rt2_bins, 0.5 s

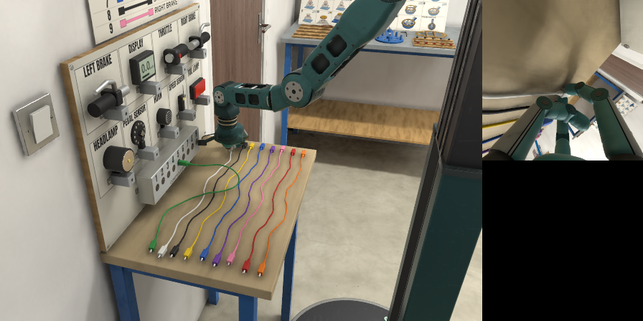R 510 -256 831, 8 -64 -77, 10 -76 64, 22, tips 0 30 106, 12 7 151, -13 7 151. Base. Camera 116 970 1511, 25 -83 -50, -96 -29 0

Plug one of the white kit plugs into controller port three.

0 127 134 177 128 128 147 243 128 128 128 128 128 128 128 128 128 128 128 128
